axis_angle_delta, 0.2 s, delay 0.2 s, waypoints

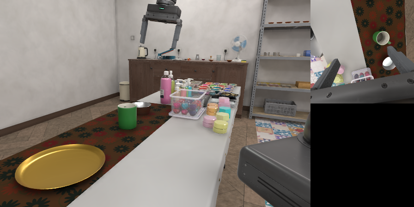R 509 269 1049, -1 21 -98, 68 72 14, 110. Camera -191 545 1025, 90 -34 -26, -35 -93 1

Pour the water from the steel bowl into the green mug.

position: 4.5 -0.8 -4.5; rotation: 0.24 0.00 -0.97 15.4
